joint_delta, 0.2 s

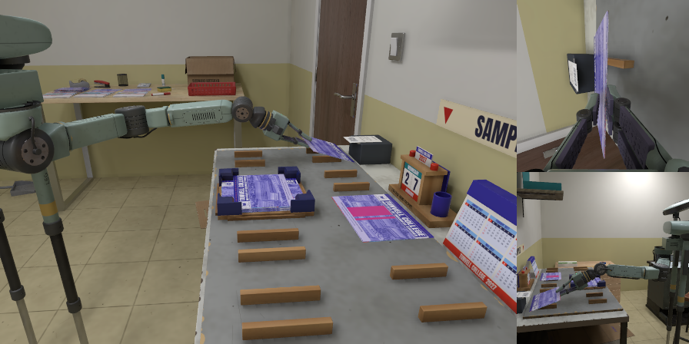R joints -85 88 84 70 106 34 76, 826 571 937, 81 35 -47, -43 -18 -88, 10. Torso joints 607. Base. Camera 1008 -608 1275, -27 89 -36, 96 29 0

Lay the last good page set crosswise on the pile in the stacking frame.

R490486498516544456471490
